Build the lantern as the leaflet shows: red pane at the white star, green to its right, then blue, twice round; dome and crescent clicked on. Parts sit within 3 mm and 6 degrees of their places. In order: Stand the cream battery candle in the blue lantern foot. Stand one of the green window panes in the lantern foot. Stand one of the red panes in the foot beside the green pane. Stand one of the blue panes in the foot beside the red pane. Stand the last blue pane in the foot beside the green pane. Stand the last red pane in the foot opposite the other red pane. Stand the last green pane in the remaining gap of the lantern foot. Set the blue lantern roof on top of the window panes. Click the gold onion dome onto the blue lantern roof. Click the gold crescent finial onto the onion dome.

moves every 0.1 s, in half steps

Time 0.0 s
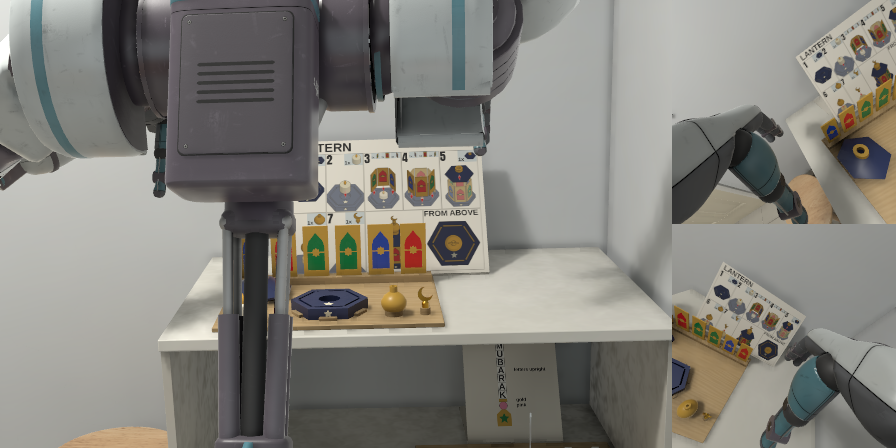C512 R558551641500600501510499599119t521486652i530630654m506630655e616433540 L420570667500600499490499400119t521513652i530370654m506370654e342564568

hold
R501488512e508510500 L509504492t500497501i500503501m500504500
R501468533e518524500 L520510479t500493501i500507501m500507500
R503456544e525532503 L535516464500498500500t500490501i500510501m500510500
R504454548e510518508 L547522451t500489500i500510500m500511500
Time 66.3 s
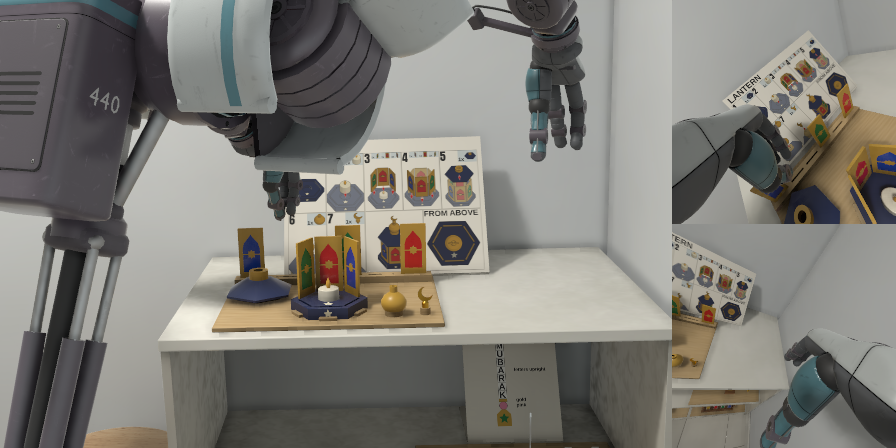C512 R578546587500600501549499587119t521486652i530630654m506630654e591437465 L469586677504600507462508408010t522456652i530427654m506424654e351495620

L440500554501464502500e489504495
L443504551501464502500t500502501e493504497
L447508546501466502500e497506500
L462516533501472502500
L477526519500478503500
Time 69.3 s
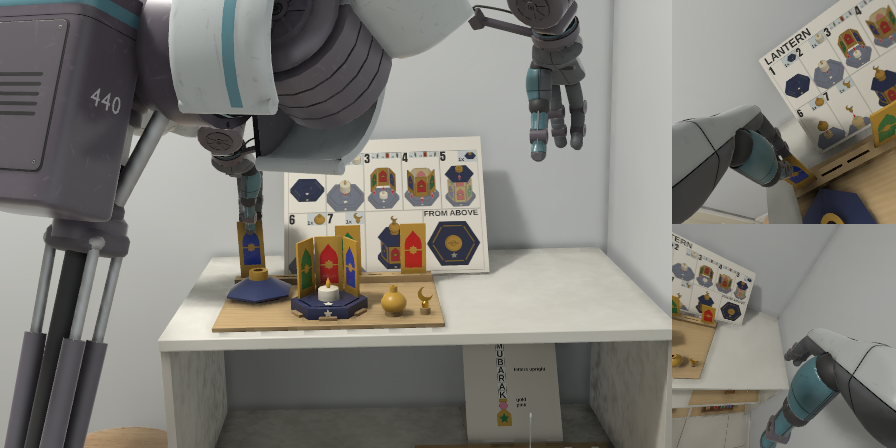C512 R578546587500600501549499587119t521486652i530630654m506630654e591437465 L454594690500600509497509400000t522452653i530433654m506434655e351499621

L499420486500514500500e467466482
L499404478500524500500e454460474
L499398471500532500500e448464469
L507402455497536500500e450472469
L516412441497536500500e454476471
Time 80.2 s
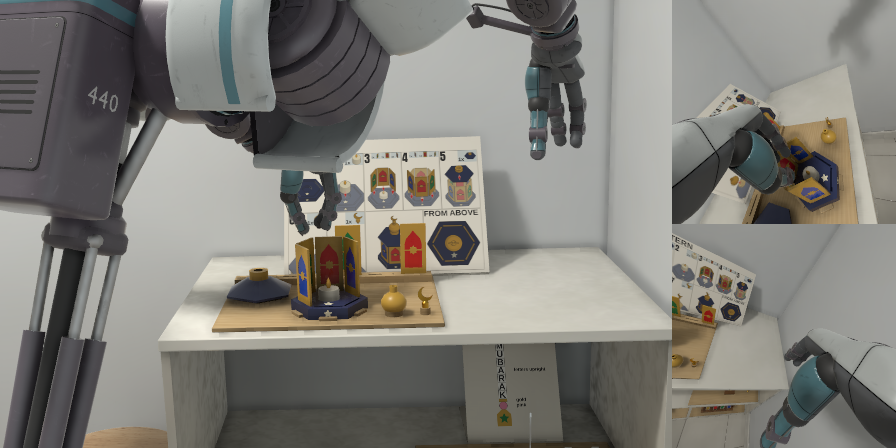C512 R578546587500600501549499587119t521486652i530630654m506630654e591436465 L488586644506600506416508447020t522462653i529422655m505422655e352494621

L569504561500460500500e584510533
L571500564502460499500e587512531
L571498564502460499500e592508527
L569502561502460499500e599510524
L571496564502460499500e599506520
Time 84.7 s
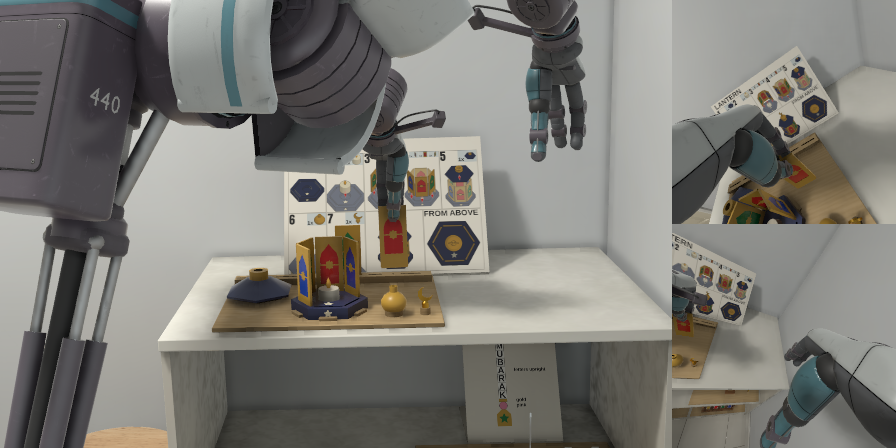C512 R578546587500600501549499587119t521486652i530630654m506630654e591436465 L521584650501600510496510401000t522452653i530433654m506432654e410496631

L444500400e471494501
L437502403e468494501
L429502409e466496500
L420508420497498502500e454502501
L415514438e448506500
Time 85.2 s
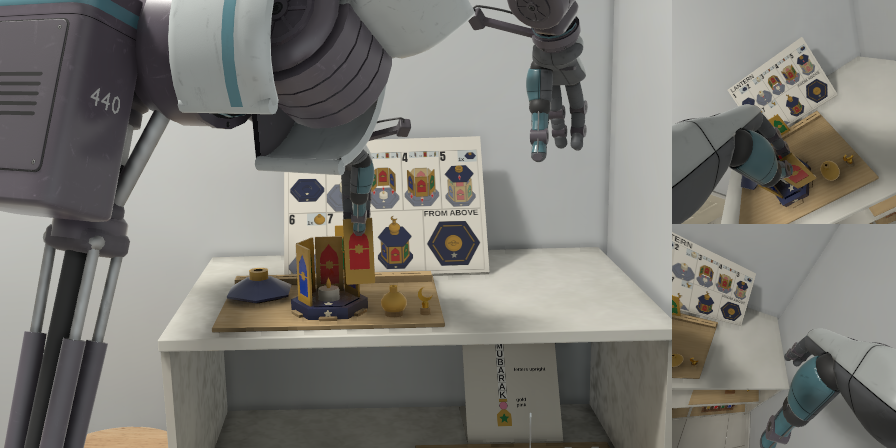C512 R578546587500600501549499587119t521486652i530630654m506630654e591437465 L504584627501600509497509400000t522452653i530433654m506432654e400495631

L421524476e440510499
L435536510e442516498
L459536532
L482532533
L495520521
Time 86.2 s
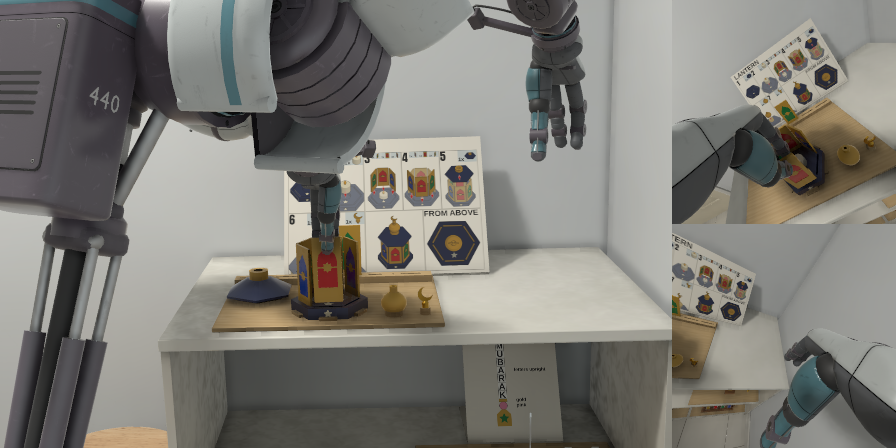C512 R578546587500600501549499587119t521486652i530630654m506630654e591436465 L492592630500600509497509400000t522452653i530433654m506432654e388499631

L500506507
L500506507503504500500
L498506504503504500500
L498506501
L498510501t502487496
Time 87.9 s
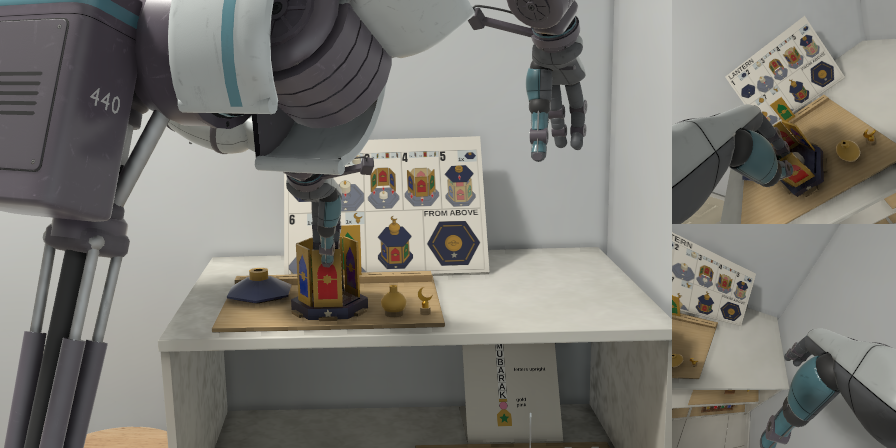C512 R578546587500600501549499587119t521486652i530630654m506630654e591436465 L492598632500599510494510401000t522452653i530432654m506432654e388502631

L498502501500506500500t501497499i500502499m500501499
Lt500501500i500500499m500499500
Li500499500
Lt500501500i500499500m500499500
Li500499500m500499500
Lt500503500i500497500m500496500
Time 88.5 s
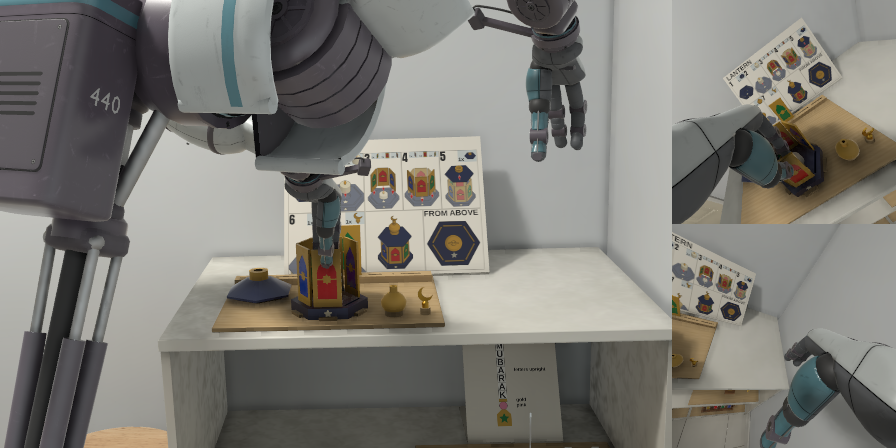C512 R578546587500600501549499587119t521486652i530630654m506630654e591436465 L492598632500599510491510401003t522454653i530430655m506431654e387502631

Lt500503500i500497500
hold
hold
Lt499500500
hold
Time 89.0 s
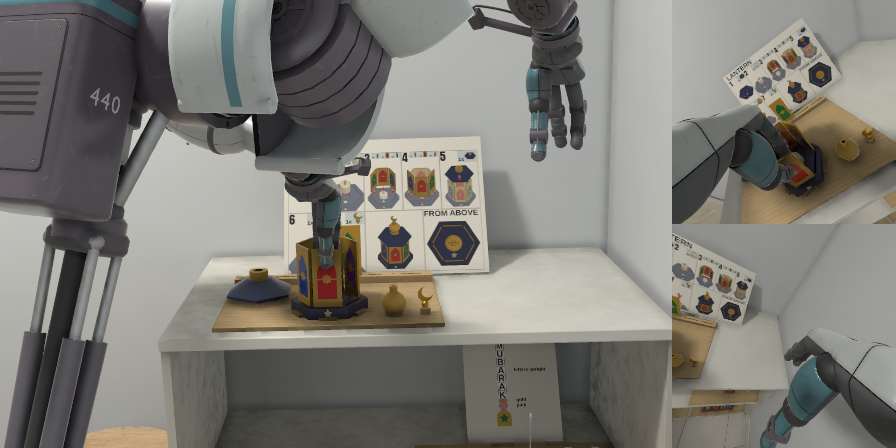C512 R578546587500600501549499587119t521486652i530630654m506630654e591436465 L492598632500599510491510401009t522457653i530427655m506427655e387502631

hold
hold
hold
hold
Lt500501500i500499500m500499500
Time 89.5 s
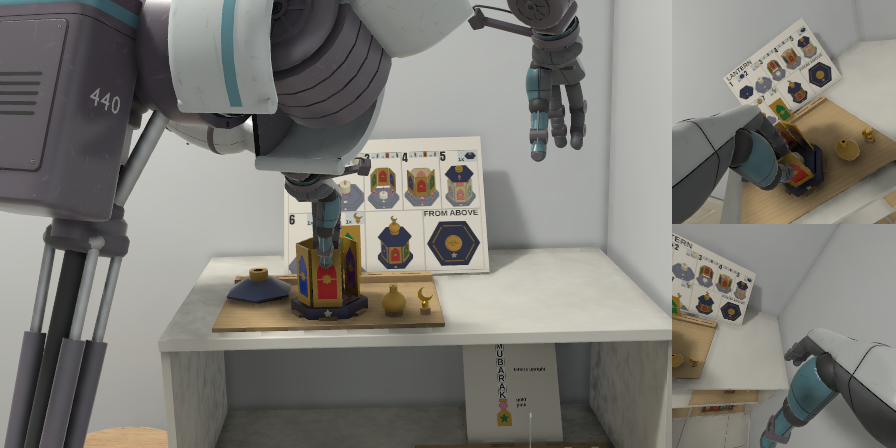C512 R578546587500600501549499587119t521486652i530630654m506630654e591436465 L492598632500599510491510401009t521457653i530427655m506427655e387502631

Lt500503500i500497500m500497500
hold
hold
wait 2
Lt500495500i500503500m500504500
Lt500494500i500505500m500505500
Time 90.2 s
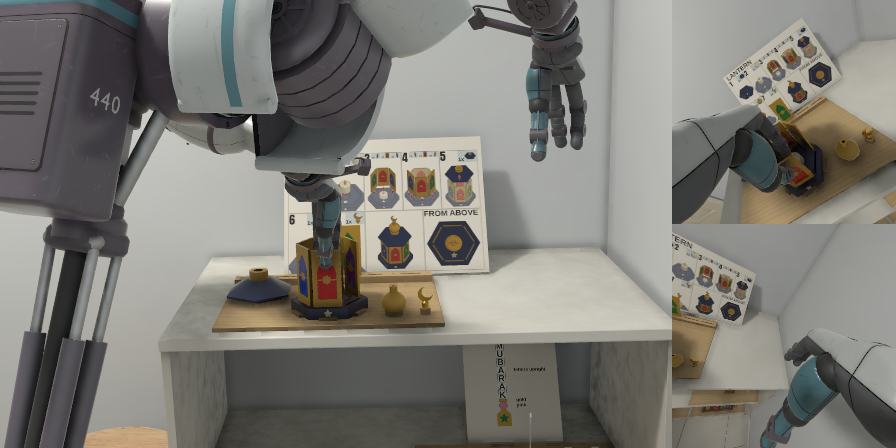C512 R578546587500600501549499587119t521486652i530630654m506630654e591436465 L492598632500599510491510401013t521459653i530425655m506425655e387502631

Lt500494500m500505500
Lt500494500i500505500m500505500
Lt500495500i500505500m500505500
Lt500497500i500506500m500505500
Lt500496498i499502499m500501499
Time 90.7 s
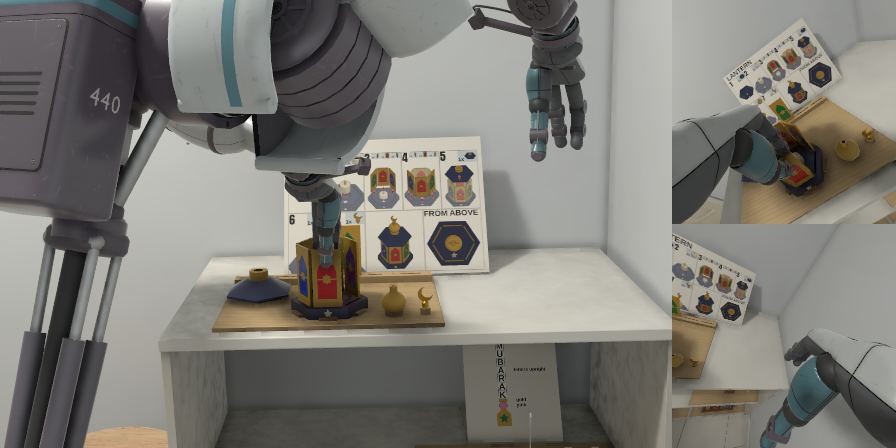C512 R578546587500600501549499587119t521486652i530630654m506630654e591436465 L492598632500599510491510401001t521453654i530431655m505432655e387502631

Lt501490496i499505497m501502498
Lt502484494i499507496m501503497
Li500508497
hold
Lm500505498
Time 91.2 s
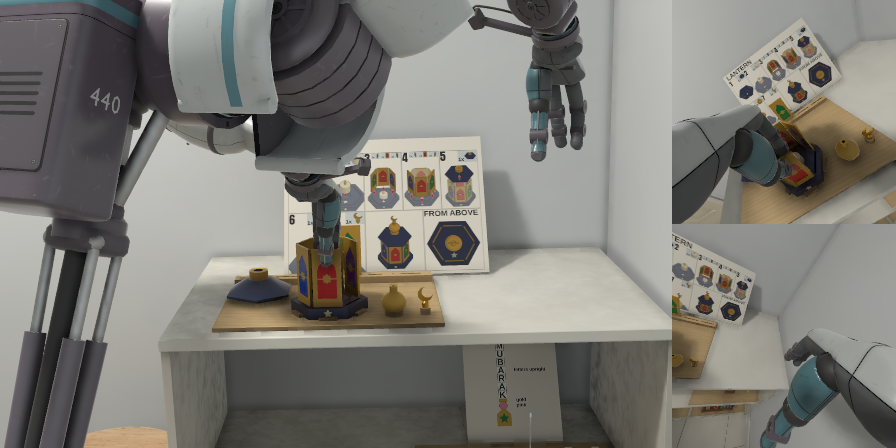C512 R578546587500600501549499587119t521486652i530630654m506630654e591436465 L492598632500599510491510401000t521451653i530431654m506431654e387502631

L501500502t501493498i500504498m500502499
Lt499500500i499500500m500501500
Lt500501500i500499500m500499500
hold
Lt500501500i500499500m500499500
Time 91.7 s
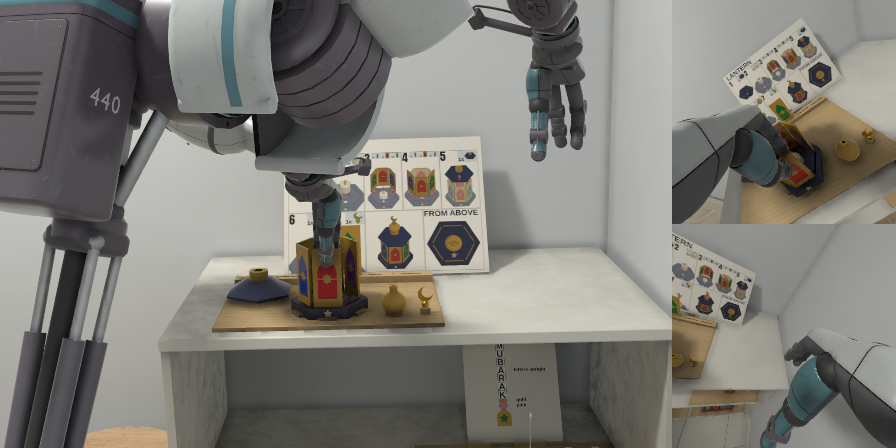C512 R578546587500600501549499587119t521486652i530630654m506630654e591436465 L492598632500599510491510401002t521453653i530430655m506430654e387502631

Lm500498500
Lt500502500i500497500m500497500
Li500498500
Lt500502500m500499500
Lt500502500
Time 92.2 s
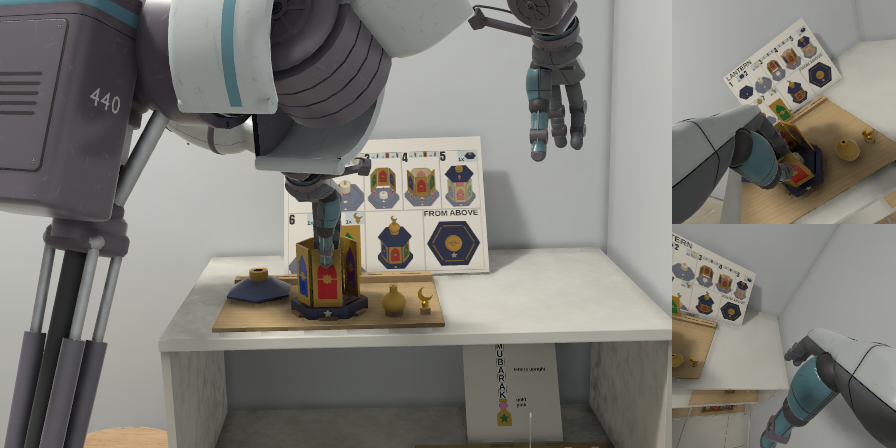C512 R578546587500600501549499587119t521486652i530630654m506630654e591436465 L492598632500599510491510401007t521455653i530427655m506427654e387502631

hold
hold
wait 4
Lt500503500i500497500m500497500
hold
hold
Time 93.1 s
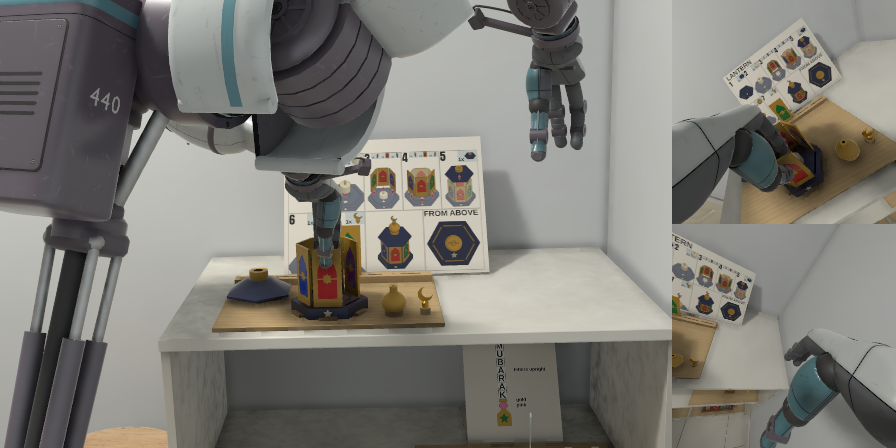C512 R578546587500600501549499587119t521486652i530630654m506630654e591436465 L492598632500599510491510401013t521458653i530425655m506425654e387502631

hold
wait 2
L500482500t501503500i500497500m500497500
L501462502
L503442510i500498500e488464497
L504442526t500501500e489462495
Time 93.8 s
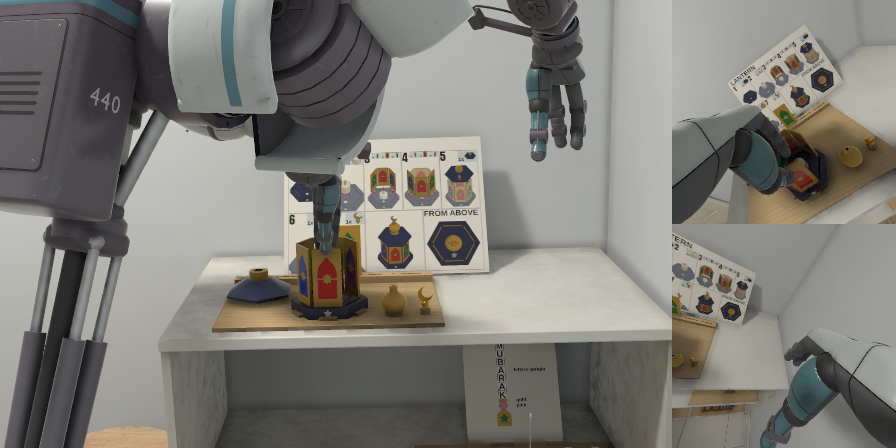C512 R578546587500600501549499587119t521486652i530630654m506630654e591436465 L492590634500599511491510401020t522462653i530422655m506422654e386499631

L511458559500498500500e488472497
L516486587498496501500t500499500i500501500m500501500e494492499
L519498605497496500500t500496499i500503499e500498500
L520500609499496498500t500499500i500501500e506500501
L520500609m500501500e508502501
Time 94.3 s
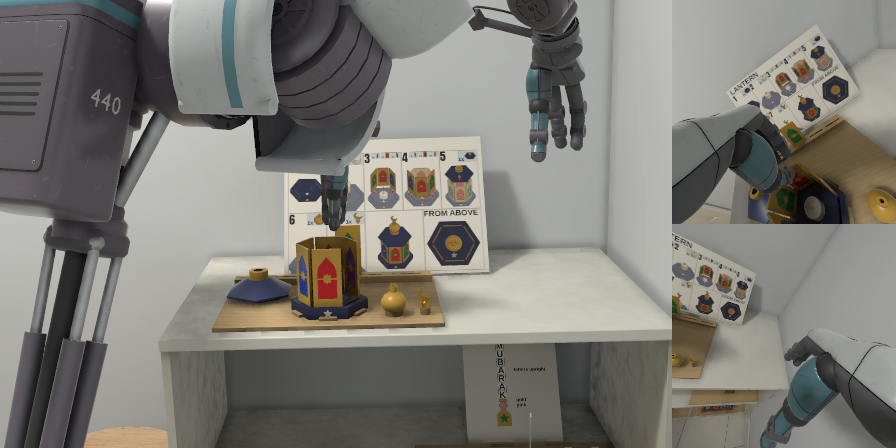C512 R578546587500600501549499587119t521486652i530630654m506630654e591437465 L496586657500600509494509401017t522460653i530423654m506423654e385495630

L522498608502498499500e518504501
L519500605502498499500e521504502
L519502600502496499500e524506502
L517504591e522514504
L516508577500498497500e524510502
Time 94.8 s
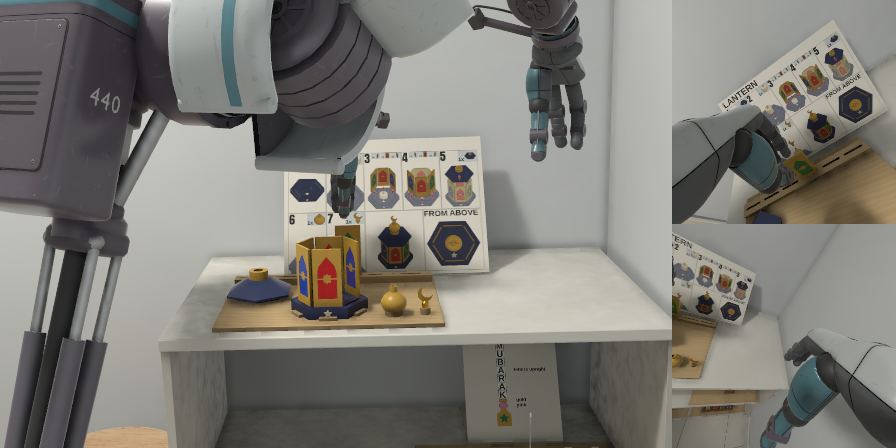C512 R578546587500600501549499587119t521486652i530630654m506630654e591436465 L500586680499600508496508400017t521461653i530423655m506423654e390496631

L512518553e517516503
L507524530e514516502
L500524510
L501506504
hold
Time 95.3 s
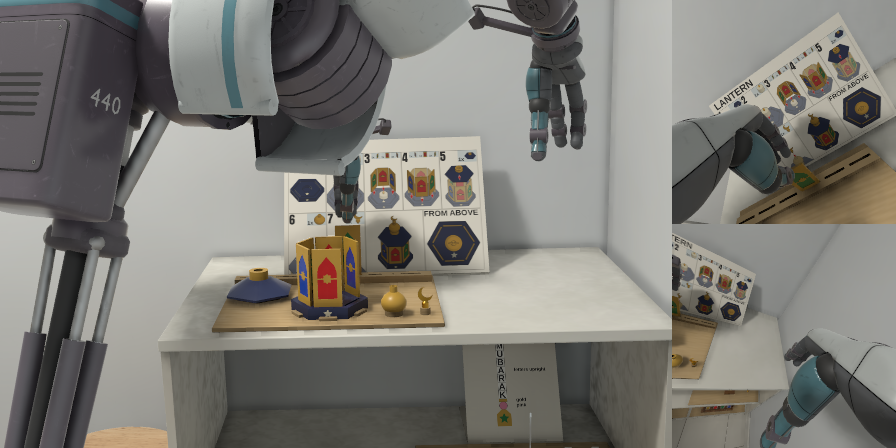C512 R578546587500600501549499587119t521486652i530630654m506630654e591437465 L502590688501600508496508400017t521461653i530423655m506423654e393499632

hold
L500514500
L501526502
L503536500500498500500
L503534500t500498500i500502500m500502500
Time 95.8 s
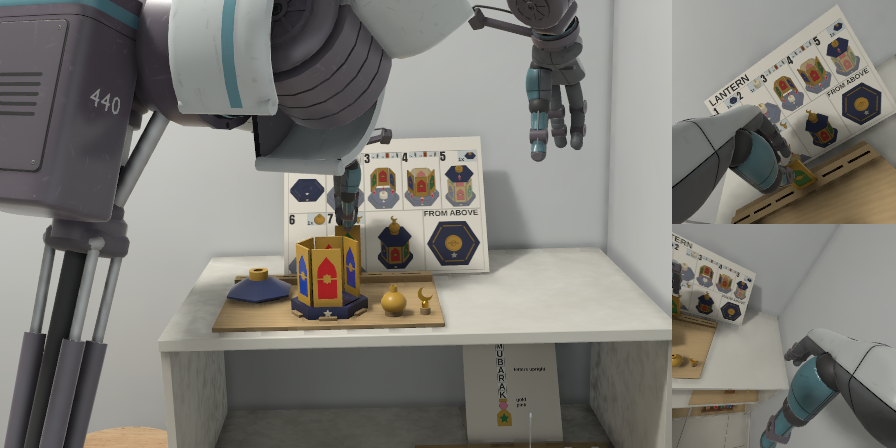C512 R578546587500600501549499587119t521486652i530630654m506630654e591437465 L502596688500600509497509400017t521461653i530423655m506423654e394502632

L500532500t500495500i500505500m500505500
L500524500i500505500e507506500
Lt500495500i500506500m500505500e507500500
Lt500496500i500506500m500505500
L499502498t500496500i500506500m500505500
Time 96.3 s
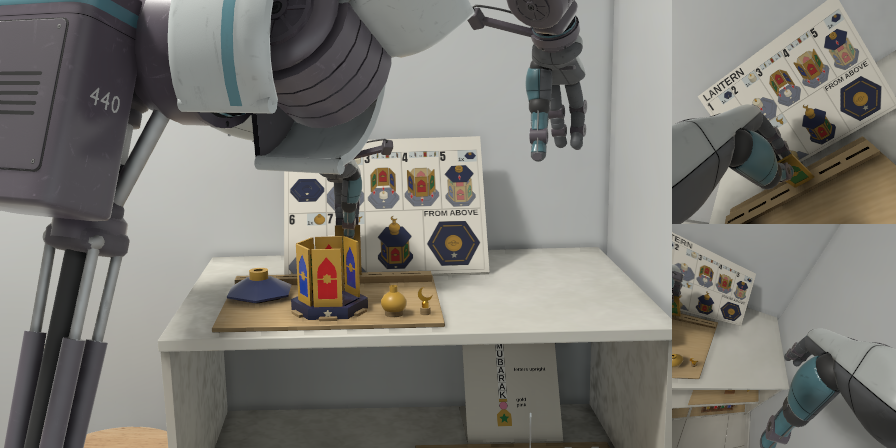C512 R578546587500600501549499587119t521486652i530630654m506630654e591436465 L502599688501600509497509400004t522455653i530430655m506430655e396504632

Lt500496500i500506500m500505500
Lt500498499i500502499m500501499
Lt501492497i500505497m500501498
Lt501486495i499507496m500502498
Lt501486495i499508496m500504498
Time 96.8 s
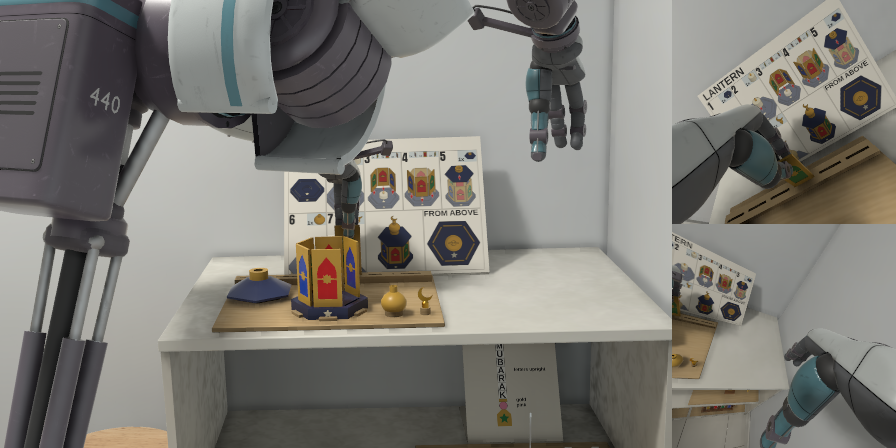C512 R578546587500600501549499587119t521486652i530630654m506630654e591436465 L502600688501600509497509400000t521452653i530433654m506432654e396504632

L500496500
L500480500i500509497
L499460496
L499446478501492502500
L501442460501482502500e506466498
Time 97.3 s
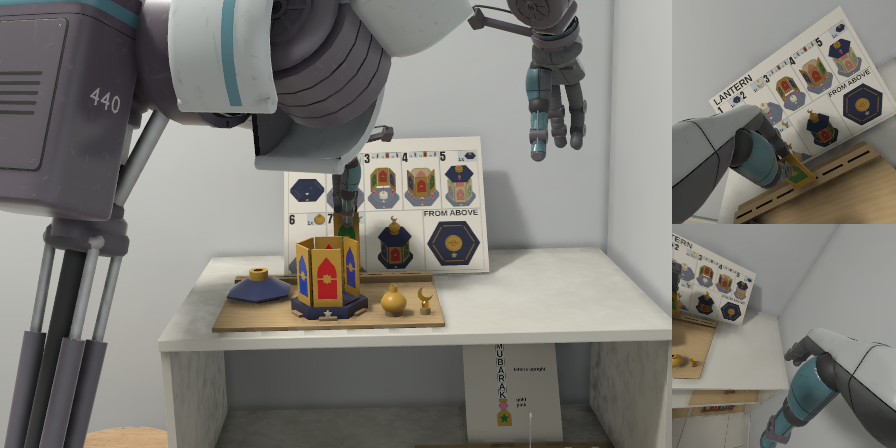C512 R578546587500600501549499587119t521486652i530630654m506630654e591436465 L502592685500600509501509400000t521452653i530433654m506432654e394501632

L507448445500472500500e524470500
L516458437498464501500e542478499
L528476430500460503500e566492499
L538484430500460503500e579498497
L543496429500460503500e585508495
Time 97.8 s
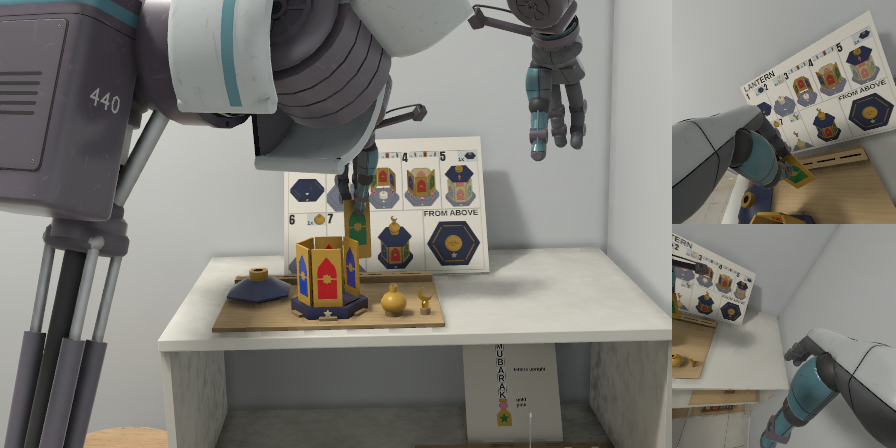C512 R578546587500600501549499587119t521486652i530630654m506630654e591436465 L508584669498600509532509406000t521452653i530433654m506432654e405496631

L540500429500458503500e589512492
L536500427500458503500e586512489
L532500425498458501500e579512487
L525502422500460500500e577494484
L517506421500460500500e573474481
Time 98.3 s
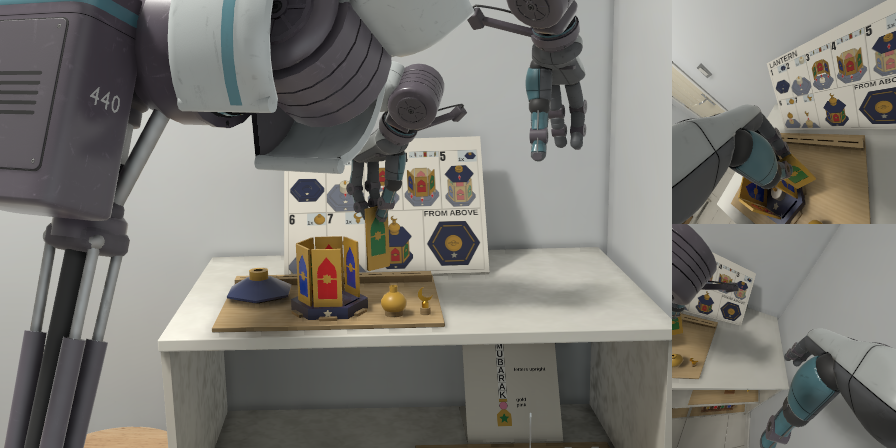C512 R578546587500600501549499587119t521486652i530630654m506630654e591436465 L516584650495600507563509423000t521452653i530433654m506432654e425498629

L499510424500458503500e565460480
L479518434500458503500e549458482
L456524453498462501500e523458488
L441528474498468501500e496474498
L445530496498480501500e479496505
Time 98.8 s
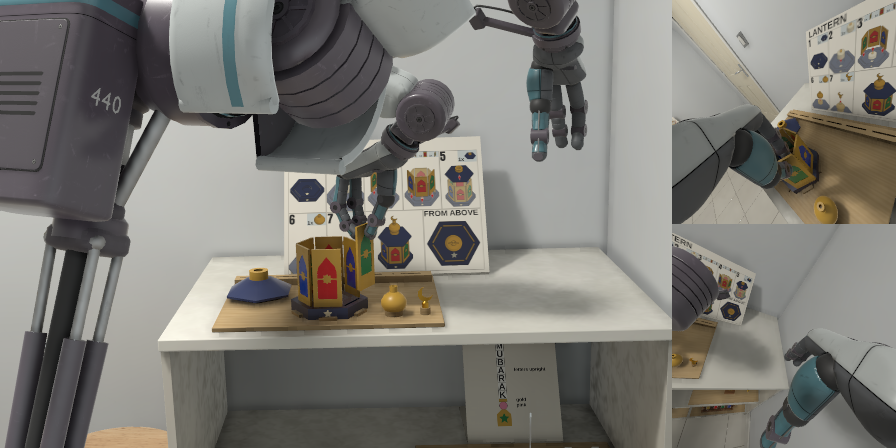C512 R578546587500600501549499587119t521486652i530630654m506630654e591436465 L508589637493600506583509446000t521452653i530433654m506432654e433489626

L458528506e474510509
L477516509e482506506
L492508503498500501500e494502502
hold
hold
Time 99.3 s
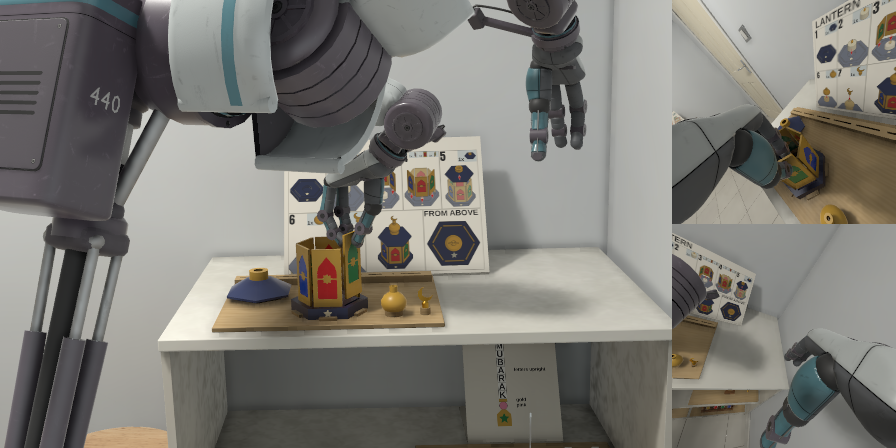C512 R578546587500600501549499587119t521486652i530630654m506630654e591436465 L504592638492600505584509447000t521452653i530433654m506432654e430490627

hold
hold
L498502501
L500506500501498502500
L499510498500496503500
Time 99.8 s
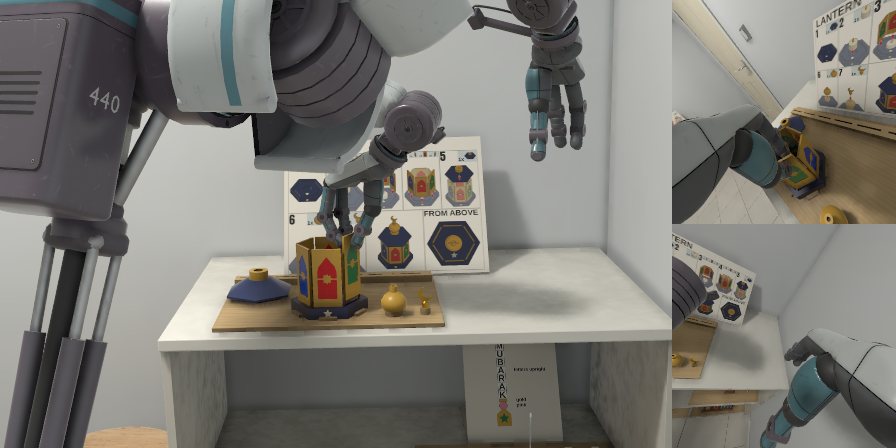C512 R578546587500600501549499587119t521486652i530630654m506630654e591436465 L503593638491600505585510448000t521452653i530433654m506432654e430490627

L499512498
L500512500
L500512500
L500510500
L499510498
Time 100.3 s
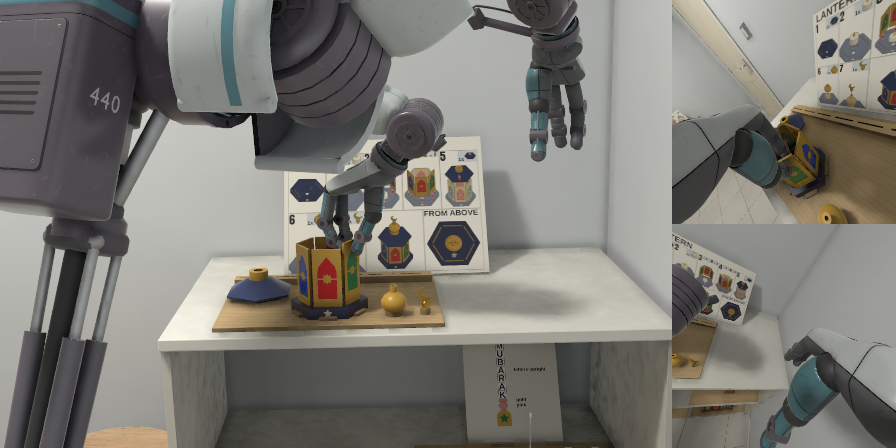C512 R578546587500600501549499587119t521486652i530630654m506630654e591436465 L503596638491599504585510448000t521452653i530433654m506432654e431493627

L500510500
L500512500
L500510500
hold
hold
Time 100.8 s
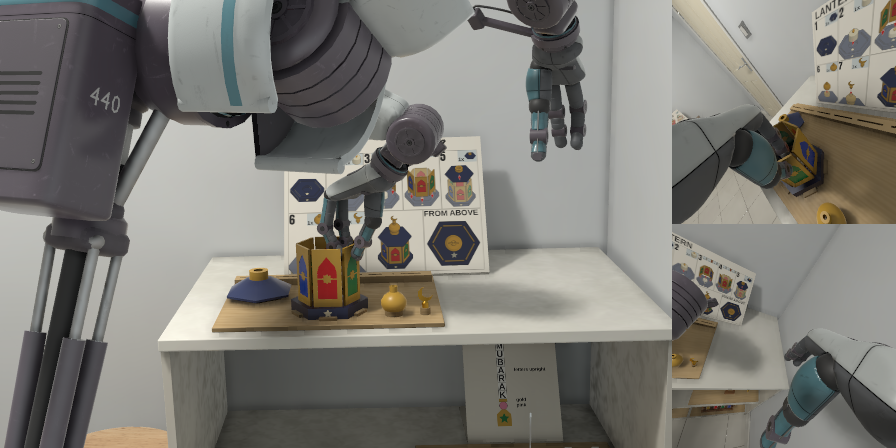C512 R578546587500600501549499587119t521486652i530630654m506630654e591436465 L503598638491599504585510448000t521452653i530433654m506432654e432494627

L500500500500504500500
L500500500500506500500t501491498i500507498m500503499
L500500500500506500500t500497499i500502499m500501499
Lt500501500i500499500m500499500
hold
Li500499500m500499500
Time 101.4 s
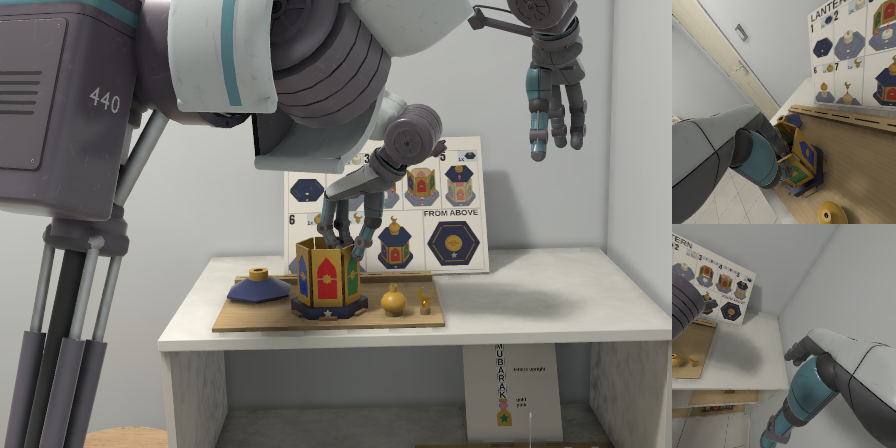C512 R578546587500600501549499587119t521486652i530630654m506630654e591436465 L503598638491599505583510445003t521454653i530431655m506431654e431494627

Lt500501500m500499500
Lt500502500i500498500m500498500
Lm500498500
hold
Li500498500m500498500
Li500498500
hold
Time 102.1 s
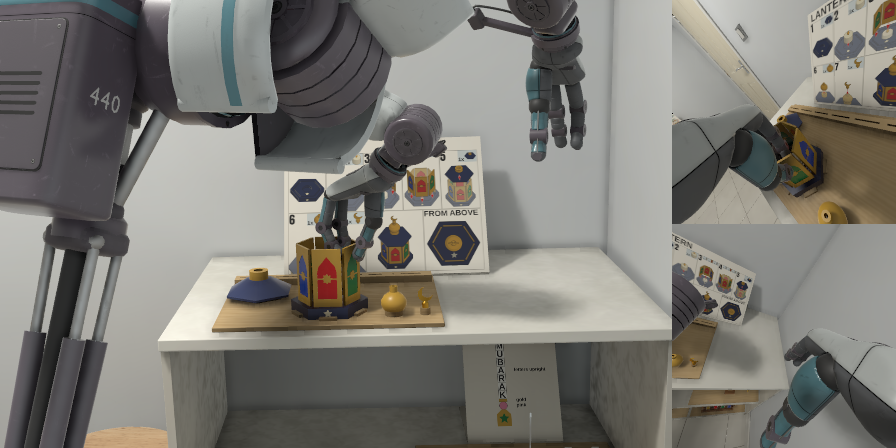C512 R578546587500600501549499587119t521486652i530630654m506630654e591436465 L503598638491599505583510445008t521456653i530428655m506427654e431494627

Lt500501500
hold
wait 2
Lt500502500i500497500m500498500
Lt500503500m500497500
Li500497500
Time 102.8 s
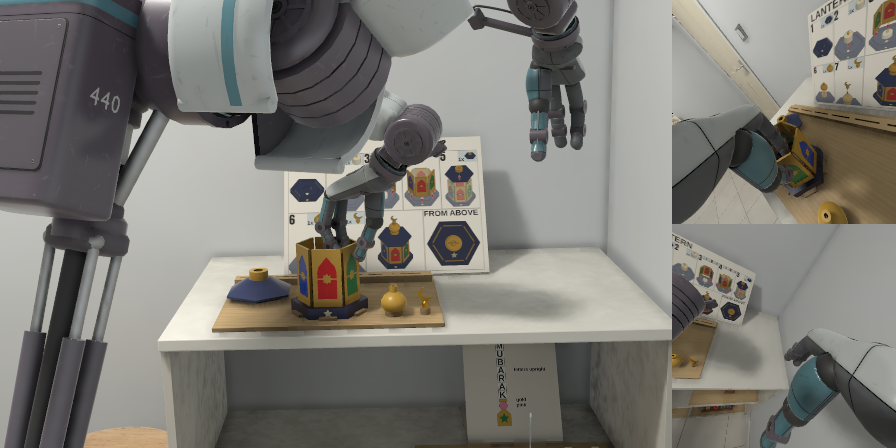C512 R578546587500600501549499587119t521486652i530630654m506630654e591436465 L503598638491599505583510445012t521458653i530426655m506426654e431494627

hold
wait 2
L500482500t500503500i500497500m500497500
L500464500e494474499
L498452501500508500500i500498500e489462498
L494454499500516500500
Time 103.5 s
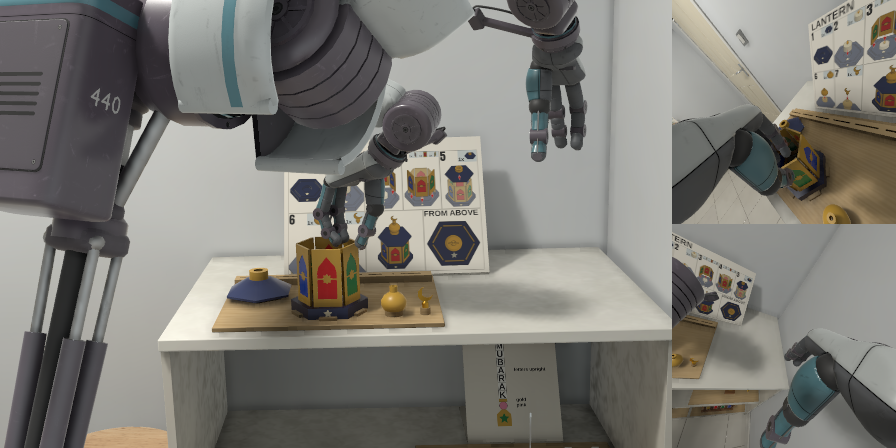C512 R578546587500600501549499587119t521486652i530630654m506630654e591437465 L503591638491599505581510442020t521462653i530422655m505422654e430490627

L491458501499526498500
L488470504496532498500t501502500i500498500m500498500
L483476507496536498500t501506500i500494500m500495500
L479480508499536498500t500509500i500491500m500491500e446470504
L477480509499536498500t500510500i500490500m500490500e445470503
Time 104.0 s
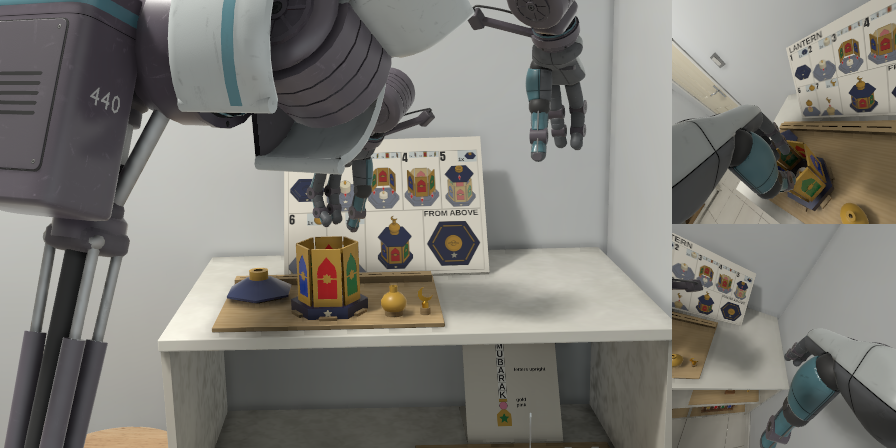C512 R578546587500600501549499587119t521486652i530630654m506630654e591436465 L499584640494600506561508421034t521469653i530415655m505415654e419481628

L476482508498536497500e440472502
L477482509496536498500e437474501
L475482510496536498500e436478500
L475482510498536497500e430480499
L475482510498536497500
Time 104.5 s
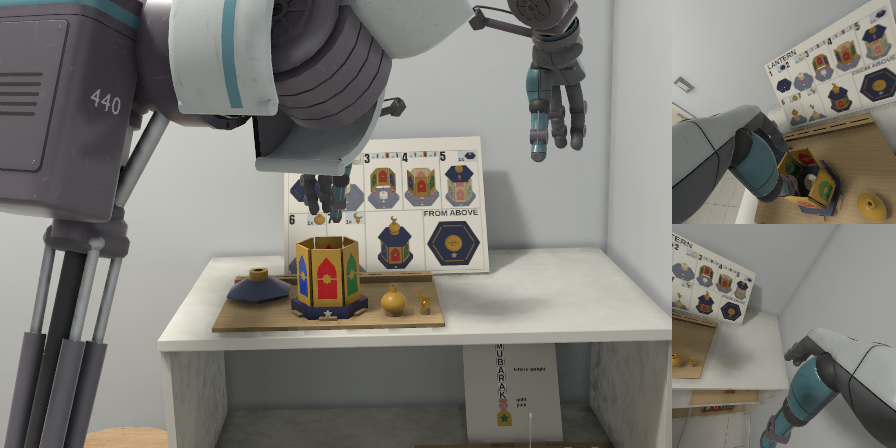C512 R578546587500600501549499587119t521486652i530630654m506630654e591437465 L493579642498600505533505406044t521474653i530410655m505410654e403475628

L477482509498536497500
L477484509499534498500
L485490506499522498500
hold
hold
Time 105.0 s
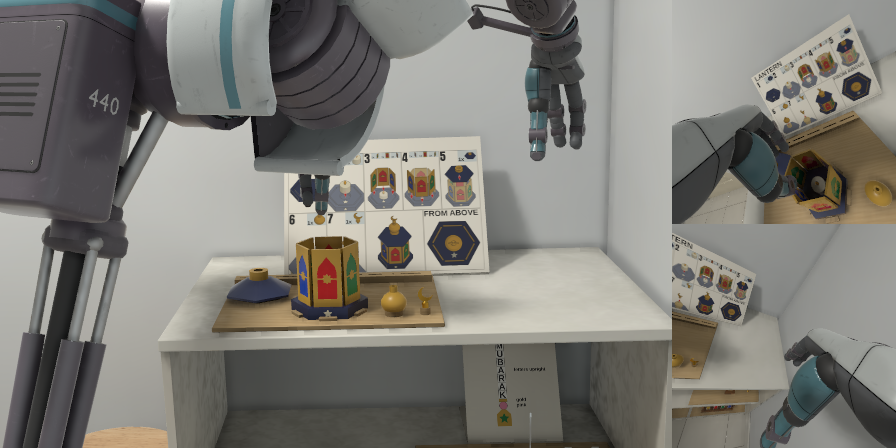C512 R578546587500600501549499587119t521486652i530630654m506630654e591437465 L489576644500600504514504401044t521474653i530410655m505410654e389473627

hold
hold
L484504512500508500500
L466508525500520500500e437518499
L448514540500528500500e398542495
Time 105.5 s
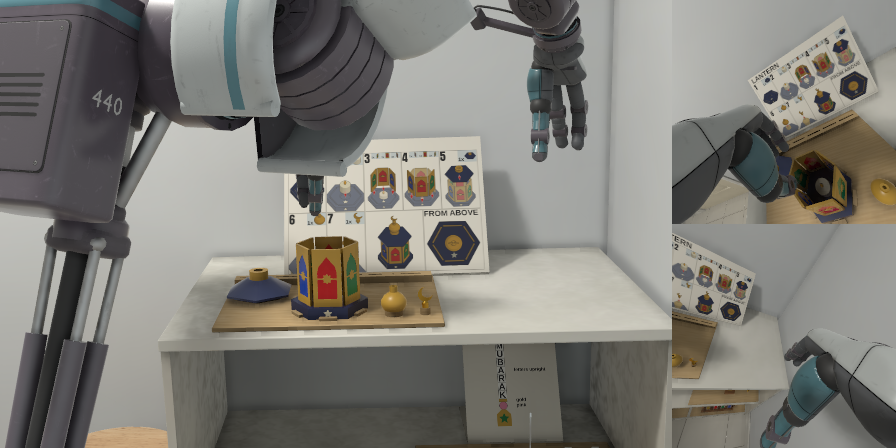C512 R578546587500600501549499587119t521486652i530630654m506630654e591437465 L486577647499600504505504400044t521474653i530410655m505410654e384475627

L436516549499534498500e376558489
L431518555499538498500e364562480
L428522555499540498500e374546470
L430528553499542498500e381554465
L436528554500542497500e390550461
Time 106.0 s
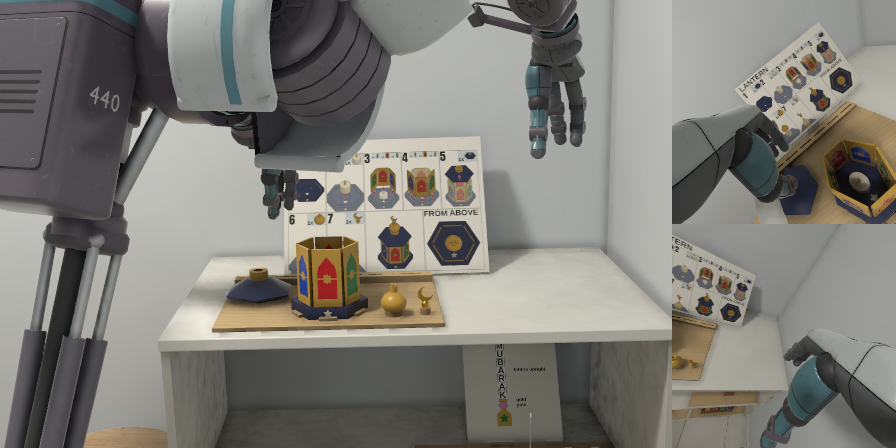C512 R578546587500600501549499587119t521486652i530630654m506630654e591436465 L469582660501600503472503404044t521474653i530410655m505409654e354487621

L439560545500542500500e412558467
L453558541502538499500e442536475
L466580525499530498500e472534488
L482582513499520498500e488544497
L493564507e494546499
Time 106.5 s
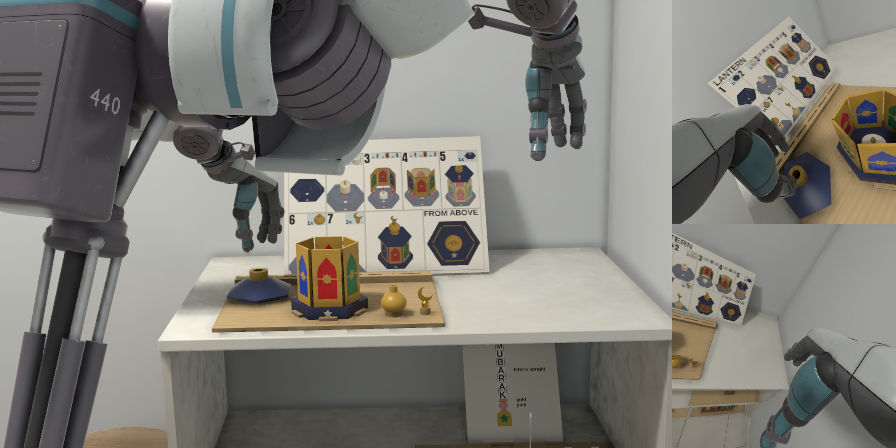C512 R578546587500600501549499587119t521486652i530630654m506630654e591437465 L459599668501600503447503415044t521474653i530410655m505409654e341498616

L497554500e498540501
L500530500
hold
L500500500
hold
